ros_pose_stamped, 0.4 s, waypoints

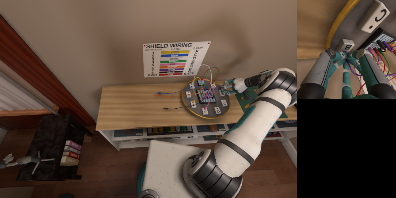R 661 -254 92, 18 55 -82, 22 79 57, 6, tips 0 -10 143, 9 -3 142, 7 8 143, -7 9 143, -10 -3 142. Base. Camera 9 197 865, 53 9 -85, 16 -99 0
pose: {position: {x: 0.6614, y: -0.2543, z: 0.0919}, orientation: {x: 0.135, y: 0.944, z: 0.296, w: 0.051}}
gripper: {position: 0.0058}
thumb: {thumb_x: 0.0000, thumb_y: -0.0104, thumb_z: 0.1426}
index: {index_x: 0.0093, index_y: -0.0028, index_z: 0.1420}
middle: {middle_x: 0.0070, middle_y: 0.0084, middle_z: 0.1426}
ring: {ring_x: -0.0074, ring_y: 0.0087, ring_z: 0.1431}
little: {little_x: -0.0099, little_y: -0.0032, little_z: 0.1424}
base: {forward: 0.0000, left: 0.0000, turn_left: 0.000}

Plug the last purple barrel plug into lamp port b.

pose: {position: {x: 0.6615, y: -0.2540, z: 0.0917}, orientation: {x: 0.137, y: 0.943, z: 0.299, w: 0.049}}
gripper: {position: 0.0000}
thumb: {thumb_x: 0.0000, thumb_y: -0.0086, thumb_z: 0.1403}
index: {index_x: 0.0029, index_y: -0.0009, index_z: 0.1378}
middle: {middle_x: 0.0021, middle_y: 0.0027, middle_z: 0.1377}
ring: {ring_x: -0.0015, ring_y: 0.0021, ring_z: 0.1372}
little: {little_x: -0.0034, little_y: -0.0013, little_z: 0.1375}
base: {forward: 0.0005, left: -0.0005, turn_left: 0.000}
